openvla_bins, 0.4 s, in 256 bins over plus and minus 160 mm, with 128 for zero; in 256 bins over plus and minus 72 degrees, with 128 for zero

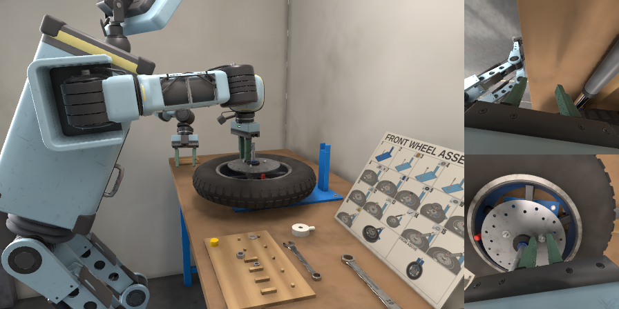R 45 4 1179, 1 97 24, -53 -20 82, 20. L -194 40 1401, 4 99 -17, 100 -3 7, 57. Base. Camera 449, -2 -97 -25

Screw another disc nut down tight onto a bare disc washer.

128 128 128 127 48 108 46 128 128 128 128 128 128 132 128 128 128
